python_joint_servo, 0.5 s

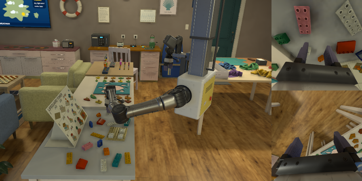R joints 107 74 -82 110 -77 111 -141, 420 -420 292, 0 0 -100, 0 100 0, 94. L joints 67 40 -64 90 72 -100 46, 578 246 62, 0 0 -100, -2 100 0, 48. Torso joints 280. Base. Camera -439 1446 832, 51 -78 -36, -83 -56 2
right.servo_j([1.866, 1.289, -1.429, 1.919, -1.336, 1.939, -2.461])
right.gripper.move(0.094)
left.servo_j([1.165, 0.690, -1.123, 1.562, 1.261, -1.742, 0.799])
left.gripper.move(0.048)
torso.move(0.280)
base.move(0.000, 0.000, 0.000)

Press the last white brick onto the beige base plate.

right.servo_j([1.866, 1.289, -1.429, 1.919, -1.336, 1.938, -2.461])
left.servo_j([1.214, 0.528, -1.156, 1.309, 1.216, -1.700, 0.597])
